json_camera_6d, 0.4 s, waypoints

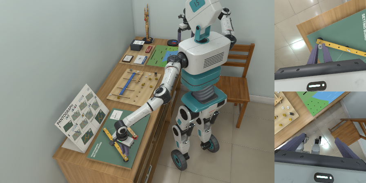R 423 -440 1988, 8 75 66, 88 -36 31, 128. L -74 395 1471, 8 75 66, -84 -30 45, 18. Base. Camera 1344, -8 -75 -66
{"right": {"position": [0.423, -0.440, 1.988], "rotation": [-0.466, -0.556, 0.688, 0.881, -0.359, 0.306], "gripper": 0.128}, "left": {"position": [-0.074, 0.395, 1.471], "rotation": [-0.533, 0.588, -0.608, -0.842, -0.301, 0.447], "gripper": 0.018}, "base": [0.000, 0.000, 0.000]}

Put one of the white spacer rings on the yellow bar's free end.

{"right": {"position": [0.422, -0.439, 1.988], "rotation": [-0.466, -0.556, 0.688, 0.881, -0.360, 0.306], "gripper": 0.128}, "left": {"position": [-0.075, 0.399, 1.474], "rotation": [-0.533, 0.586, -0.611, -0.842, -0.300, 0.447], "gripper": 0.012}, "base": [0.000, 0.000, 0.000]}
